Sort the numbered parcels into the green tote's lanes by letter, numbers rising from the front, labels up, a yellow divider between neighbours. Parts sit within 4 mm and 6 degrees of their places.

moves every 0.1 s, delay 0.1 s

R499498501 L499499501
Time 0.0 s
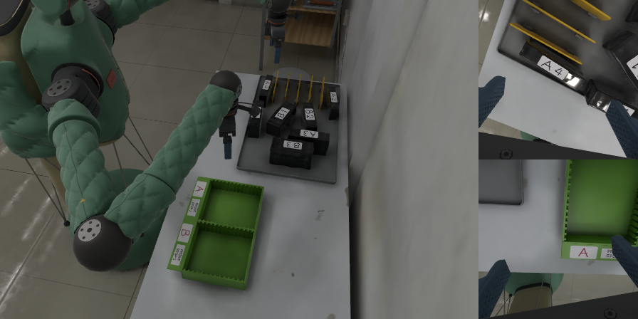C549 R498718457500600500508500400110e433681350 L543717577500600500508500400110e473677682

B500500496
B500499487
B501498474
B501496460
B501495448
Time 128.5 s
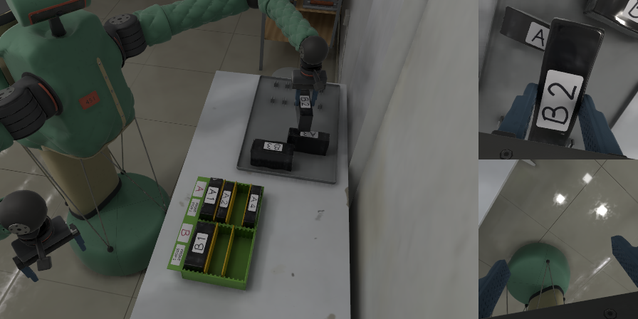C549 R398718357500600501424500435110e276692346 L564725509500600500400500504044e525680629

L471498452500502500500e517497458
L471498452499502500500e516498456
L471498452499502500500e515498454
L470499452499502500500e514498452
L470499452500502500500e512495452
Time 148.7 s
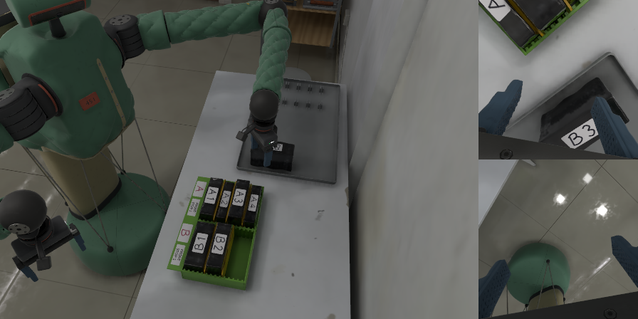C549 R398718357500600501424500435110e276692346 L526738462499600500459500591075e537680588

L510499520500519499505
L510501519500519500500
L509500517500519500500
L508501517500519500500
L508501517500519499504
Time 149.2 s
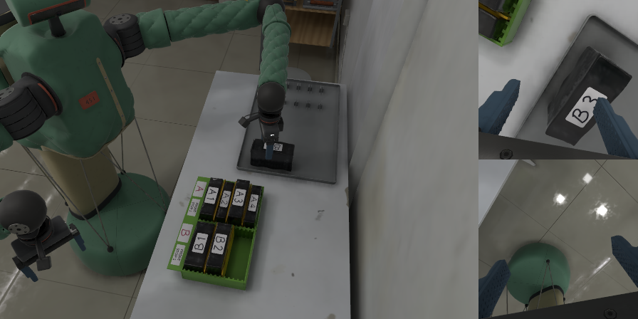C549 R398718357500600501424500435110e276691347 L531739472499600500493500600080e535681598

L509502518500517500500e497501513
L510504519500514500500e497503512
L510508520500508500500e497507513
Re505499497 L509511520e496508514
L506511515
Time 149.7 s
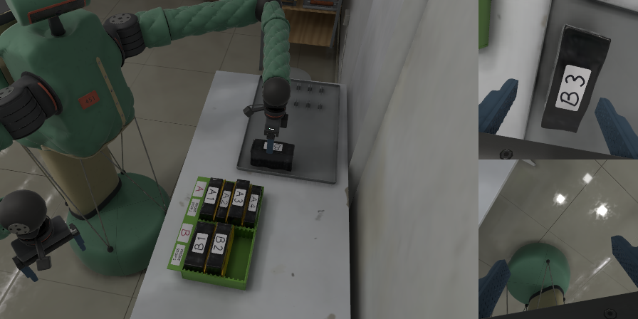C549 R398718357500600501424500435110e276691347 L536741480500600500519500598084e533683607

L503508507
hold
hold
L499499501
hold
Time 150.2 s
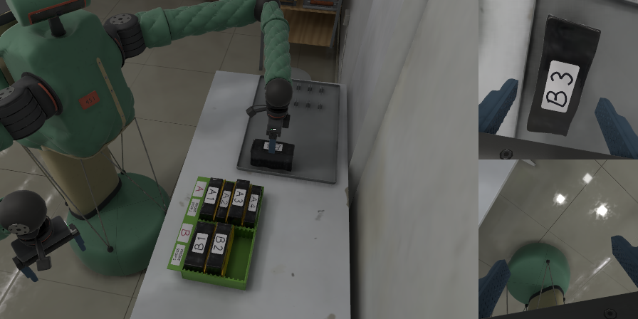C549 R398718357500600501424500435110e276691347 L538745484500600500519500598084e532685610

hold
L500503501
L500507502
L500512502
L500514502
L500514502
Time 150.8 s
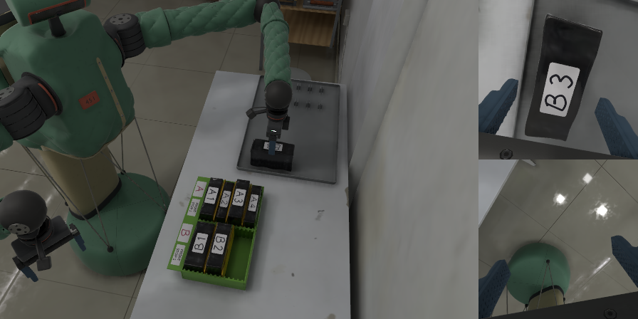C549 R398718357500600501424500435110e276691347 L538748484500600500519500598084e532686610

L500510501
L499505501
hold
hold
L500498501500500500462
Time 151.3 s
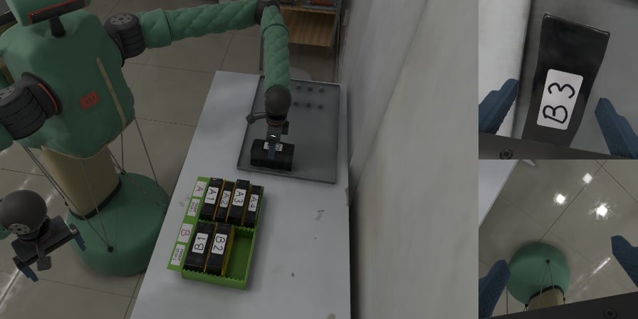C549 R398718357500600501424500435110e276691347 L538753484500600500519500598084e532689610

hold
hold
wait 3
L499498501500500500490
L499492501
L500483501
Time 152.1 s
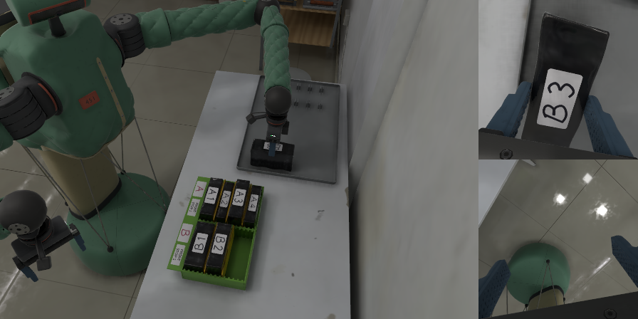C549 R398718357500600501424500435110e276691347 L538752484500600500519500598057e532688610

L500470501e500486498
Re505499497 L500458502
L499447501
L499443498
L495455486500497500500
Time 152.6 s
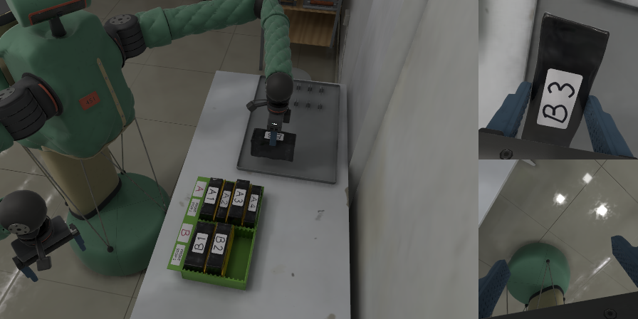C549 R398717357500600500424500435110e276691347 L538736484500600500519500598057e532680610

L492467474500494500500
L490481468500488500500
L490489470500483500500
L490494470499481500500e506492467
L489495468499481500500
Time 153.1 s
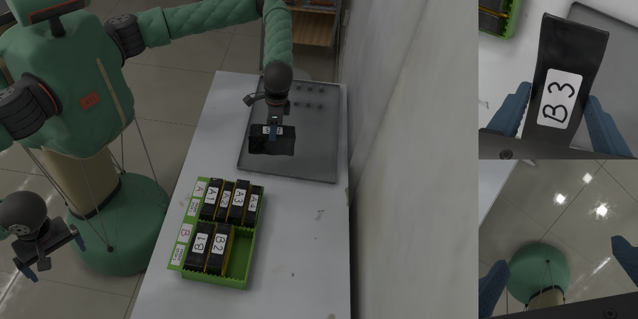C549 R398718357500600501424500435110e276691346 L534722472500600501504499600057e534674598

L487496463500480499500
L487498460500480500500
L487498459500481500500
L487498459500481500500e502495453
L486498458499481499500e500492452
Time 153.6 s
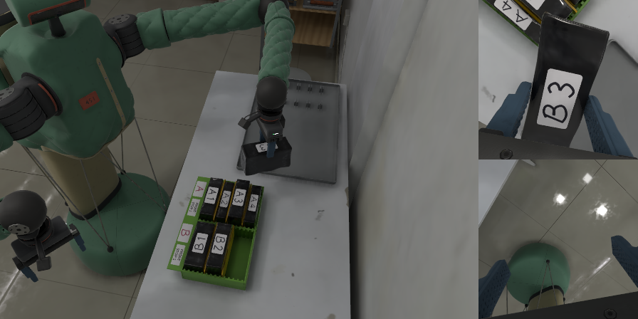C549 R398718357500600501424500435110e276691347 L528721452500600500469499595057e537671578

L486498459499481499500
L486497459499480500500
L486497458500480500500
L487498458500480500500e494496451
L487498459500481500500e492495451
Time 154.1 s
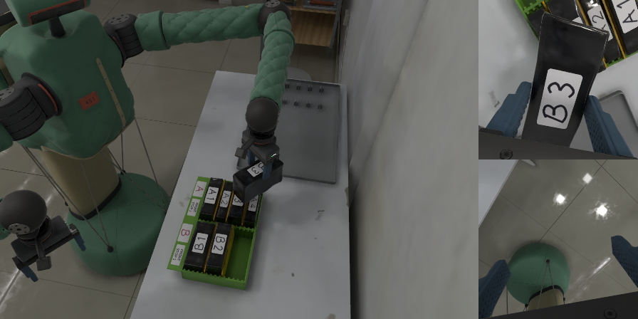C549 R398718357500600500424500435110e276691346 L521721430500600500438500578057e536668556

L486497459499481500500e491497452
L486498460499481500500e490500453
L487498462499480500500e489500455
L489499465500480500500e488500457
L489499468500481499500
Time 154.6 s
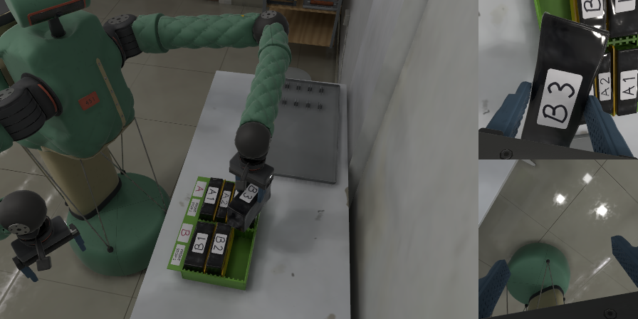C549 R398718357500600501424500435110e276691346 L514721408499600500415499552057e531665534

L490500471499482499500
L490502473499483500500
L491504474500485500500
L492508475500491500500e488508468
L492510478e489509471
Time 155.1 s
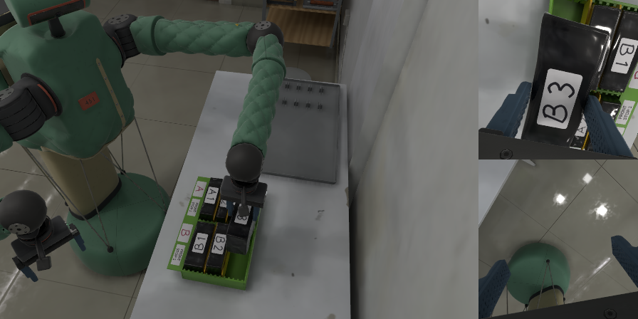C549 R398718357500600500424500435110e276691346 L509723393500600500403500523057e526665518

L495510487e493510481
L498507496e496508488
hold
hold
hold
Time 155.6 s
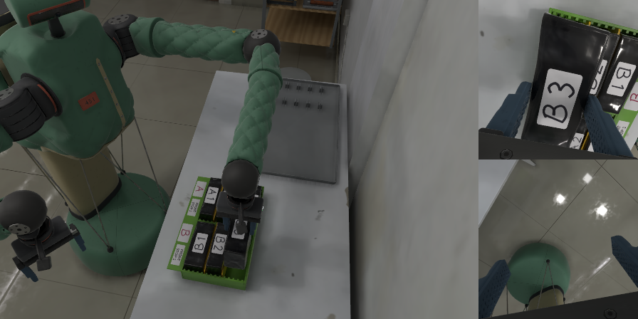C549 R398718357500600500424500435110e276691346 L507728386500600500402500520057e524667512

hold
L499504501
L499511501
L499517501
L499516501
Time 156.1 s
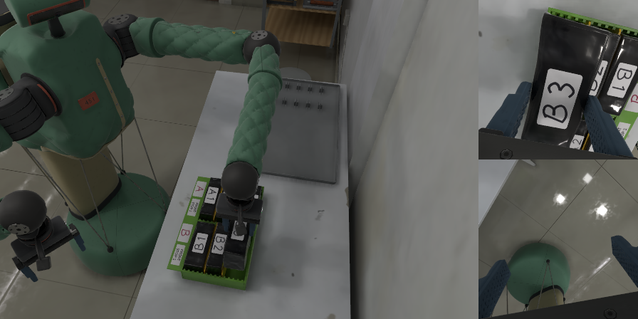C549 R398718357500600501424500435110e276691346 L507731386500600500402500520057e524669512

L499514501
L500511502
L500513502e498509493
L500517502499499500500
L499523501
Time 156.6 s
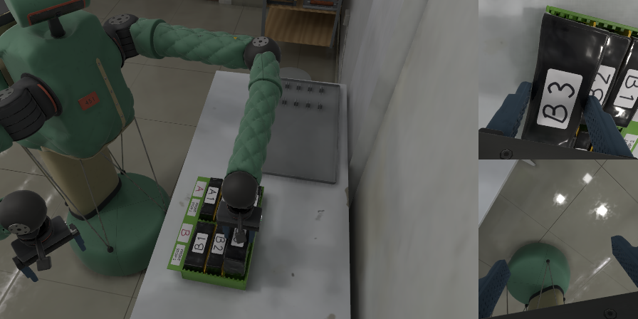C549 R398718357500600501424500435110e276691346 L507739386500600500402500520057e524673512

L500527501
L500523501
L499515501
L499505502
L499501502
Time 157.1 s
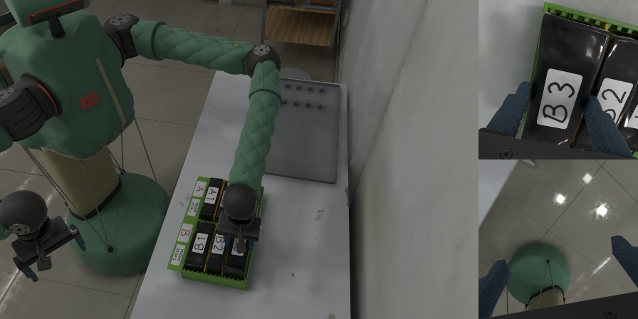C549 R398718357500600501424500435110e276691346 L507751386500600499402500519057e525680511

hold
hold
L500499501500500500513
hold
hold
hold
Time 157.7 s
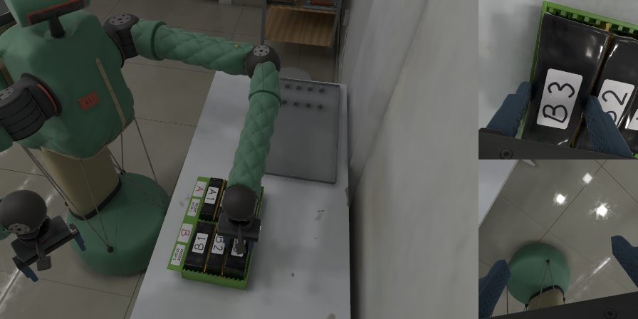C549 R398718357500600501424500435110e276691346 L507752386500600500402500520066e525681511

L500497501e497501494
L500491502e497498494
L499483502e497494495
L499472503e497490496
L498461505e497484498
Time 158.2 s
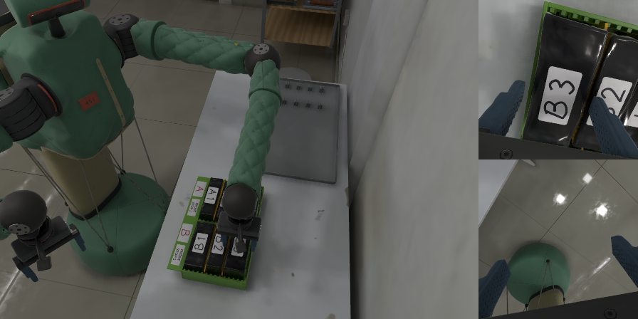C549 R398718357500600501424500435110e276691346 L507749386500600500402500520070e525678511

L492456514e500480507
L486454525
L481462537
L478468544
L476473546e507484529
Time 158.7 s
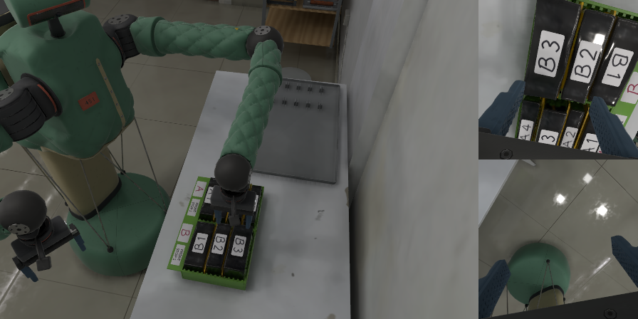C549 R398718357500600501424500435110e276691346 L502729395500600499402500520070e527667520

L476474545
L478475541
L481479536
L486485526
L491490518
